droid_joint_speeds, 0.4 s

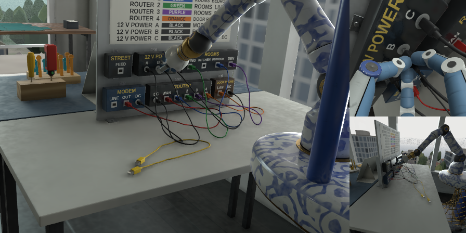R joints -9 36 13 103 41 -22 140, 714 184 1010, 85 11 -52, -51 -10 -86, 3, tips 0 -3 144, 12 7 145, -11 5 145. Torso joints 540. Base. Camera -618 801 1315, 84 -43 -32, -43 -90 7

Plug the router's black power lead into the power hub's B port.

[0.01, -0.01, 0.02, 0.04, -0.02, -0.03, 0.02, 0.96, 0.000, -0.002, 0.003, 0.000, -0.001, -0.002, 0.002, 0.002, -0.003, 0.000, 0.000, 0.000, 0.000]
